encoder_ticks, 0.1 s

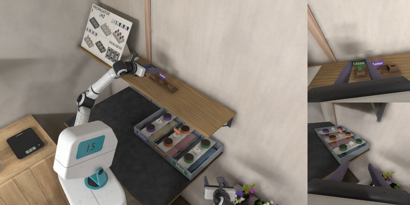R joints 120 71 -108 98 -53 49 -32, 566 -253 1017, 52 63 -57, 77 -64 0, 76. L joints 126 46 -76 73 -113 82 32, 638 367 1309, 89 13 -43, 15 -99 1, 51. Torso joints 240. Base. Camera -77 -660 2153, 43 61 -66, 82 -57 -1
3411,2857,814,3163,1446,2606,1680,76,3487,2566,1187,2880,758,2982,2412,51,240,0,0,2048

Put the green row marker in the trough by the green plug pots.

3412,2858,814,3163,1446,2606,1680,76,3503,2544,1190,2841,760,2991,2393,47,240,0,0,2048
